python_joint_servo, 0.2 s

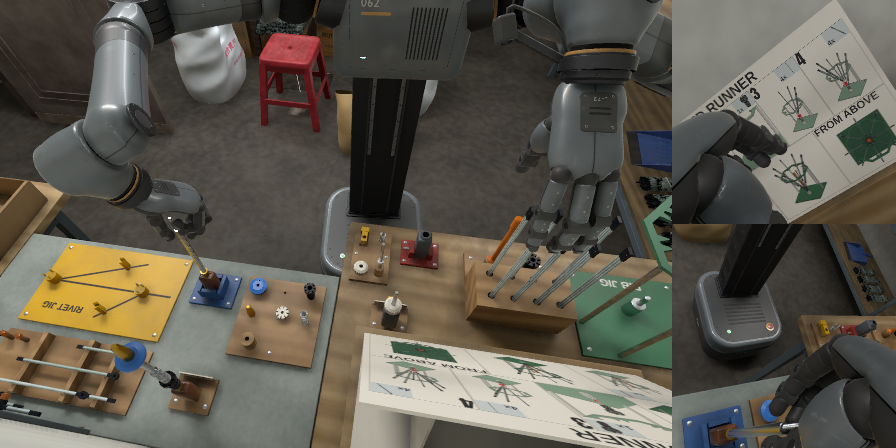R joints 63 79 -57 88 115 -97 -104, 545 -380 244, 17 -18 -97, -60 76 -25, 16, tips 17 30 123, 25 63 124, 6 63 124, -13 40 67. L joints 69 60 -39 115 64 -98 60, 590 142 429, 0 0 -100, -100 0 0, 96, tips 17 13 122, 29 -106 123, 6 -107 125, -18 -107 121. Torso joints 638. Base. Camera 887 -69 778, -58 -6 -82, -8 100 -1
right.servo_j([1.106, 1.372, -0.993, 1.532, 2.007, -1.687, -1.819])
right.gripper.move(0.016)
right.move_thumb(0.017, 0.030, 0.123)
right.move_index(0.025, 0.063, 0.124)
right.move_middle(0.006, 0.063, 0.124)
right.move_ring(-0.013, 0.040, 0.067)
left.servo_j([1.206, 1.043, -0.673, 2.013, 1.109, -1.703, 1.053])
left.gripper.move(0.096)
left.move_thumb(0.017, 0.013, 0.122)
left.move_index(0.029, -0.106, 0.123)
left.move_middle(0.006, -0.107, 0.125)
left.move_ring(-0.018, -0.107, 0.121)
torso.move(0.638)
base.move(0.000, 0.000, 0.000)

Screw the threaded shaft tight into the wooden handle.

right.servo_j([1.140, 1.332, -1.028, 1.550, 1.916, -1.828, -2.250])
right.move_thumb(0.017, 0.031, 0.123)
right.move_index(0.025, 0.064, 0.124)
left.servo_j([1.205, 1.043, -0.672, 2.014, 1.110, -1.703, 1.053])
